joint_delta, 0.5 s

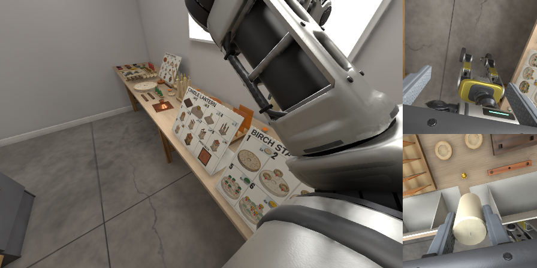R joints 124 -5 95 100 57 83 -1, 309 -504 1172, 0 0 -100, -100 0 0, 38. L joints 156 32 -105 85 145 -115 59, 304 152 1407, 0 0 -100, 0 -100 0, 110. Torso joints 487. Base. Head -35 40. Camera 108 -49 1370, 63 -44 -64, -57 -82 0

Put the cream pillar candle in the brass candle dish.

R501500499501499500499490 L501501500501501500501500 B490500499 E500500
